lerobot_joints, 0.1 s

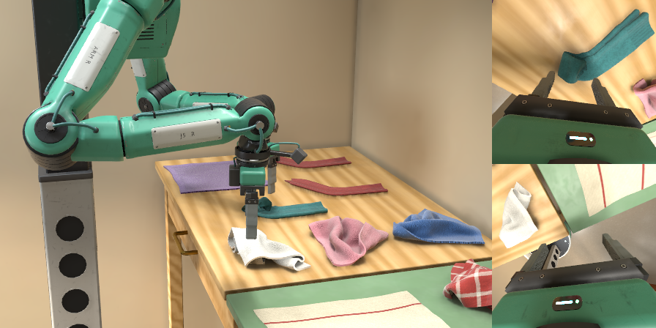R joints -40 26 26 128 36 -96 13, 223 -458 309, -2 1 -100, -25 -97 0, 110. L joints 10 11 -54 100 15 -95 91, 373 4 216, 1 -3 -100, 58 -81 3, 75. Torso joints 886. Base. Camera -137 -1748 846, 25 92 -30, 97 -26 0
{"right_j1.pos": -39.7, "right_j2.pos": 26.1, "right_j3.pos": 25.6, "right_j4.pos": 128.2, "right_j5.pos": 35.9, "right_j6.pos": -96.4, "right_j7.pos": 12.6, "right_grip.pos": 100, "left_j1.pos": 10.4, "left_j2.pos": 11.1, "left_j3.pos": -53.9, "left_j4.pos": 99.8, "left_j5.pos": 15.2, "left_j6.pos": -95.0, "left_j7.pos": 90.9, "left_grip.pos": 68, "t1.pos": 885.6, "forward.pos": 0.0, "left.pos": 0.0, "turn_left.pos": 0.0}

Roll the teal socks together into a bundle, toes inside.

{"right_j1.pos": -39.6, "right_j2.pos": 26.2, "right_j3.pos": 25.7, "right_j4.pos": 128.1, "right_j5.pos": 36.0, "right_j6.pos": -96.5, "right_j7.pos": 12.6, "right_grip.pos": 100, "left_j1.pos": 9.4, "left_j2.pos": 13.4, "left_j3.pos": -53.9, "left_j4.pos": 102.2, "left_j5.pos": 15.8, "left_j6.pos": -91.6, "left_j7.pos": 91.0, "left_grip.pos": 68, "t1.pos": 885.0, "forward.pos": 0.1, "left.pos": 0.0, "turn_left.pos": 0.0}
